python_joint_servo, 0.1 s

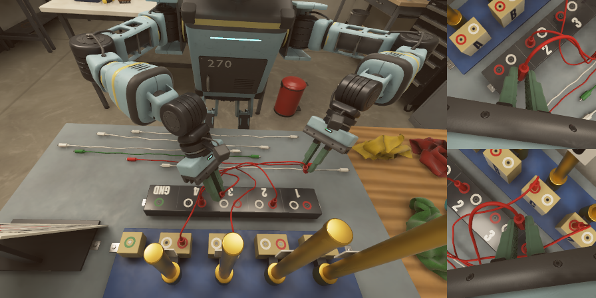R joints 117 24 -94 82 -95 57 3, 639 -42 153, 38 36 -85, 82 -56 13, 12. L joints 123 54 -99 110 -95 56 4, 555 200 165, 41 -34 -85, -78 -61 -13, 12. Torso joints 436. Base. Camera 869 -48 593, -64 3 -76, -1 100 5
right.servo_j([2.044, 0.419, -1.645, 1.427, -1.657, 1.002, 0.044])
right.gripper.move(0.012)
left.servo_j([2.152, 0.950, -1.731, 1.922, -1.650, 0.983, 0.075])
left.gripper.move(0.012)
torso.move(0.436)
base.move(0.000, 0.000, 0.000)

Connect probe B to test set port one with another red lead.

right.servo_j([2.001, 0.292, -1.615, 1.301, -1.725, 0.885, 0.147])
right.gripper.move(0.000)
left.servo_j([2.115, 1.006, -1.712, 1.905, -1.659, 0.888, 0.051])
left.gripper.move(0.000)
